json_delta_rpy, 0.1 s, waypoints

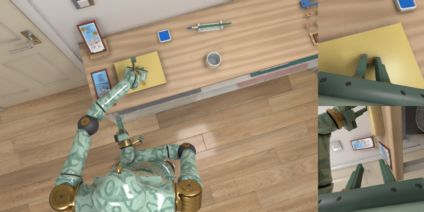R 419 80 75, 96 27 -7, -7 -1 -100, 40. L 694 -30 51, 53 -13 -84, -25 -97 -1, 20. Base. Camera 251 -137 1471, 16 0 -99, -2 -100 -1

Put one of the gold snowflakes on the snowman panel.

{"right": {"position": {"x": 0.3, "y": 0.0, "z": -0.7}, "rotation": {"roll": -0.2, "pitch": 0.1, "yaw": -0.3}}, "left": {"position": {"x": 0.1, "y": 5.0, "z": 15.0}, "grip": 0.00}, "base": {"forward": 0.1, "left": 0.5, "turn_left": -0.1}}
